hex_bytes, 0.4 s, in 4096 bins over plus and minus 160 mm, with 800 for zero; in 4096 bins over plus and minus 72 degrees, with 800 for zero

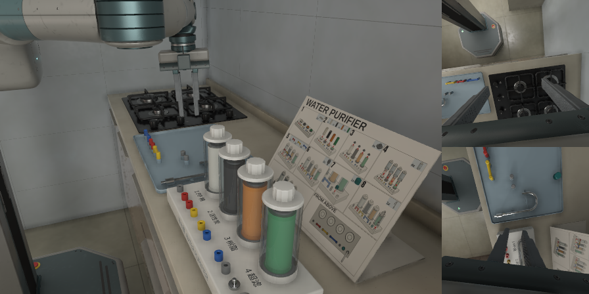R -92 295 919, 4 100 -1, 100 -4 7, 30. L -472 80 1530, 0 100 0, -38 0 93, 128. Base. Camera 532, 0 40 91, 100 1 0

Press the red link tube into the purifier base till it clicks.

BCA5DB98C7D580175CC39800804802800800800000800800800
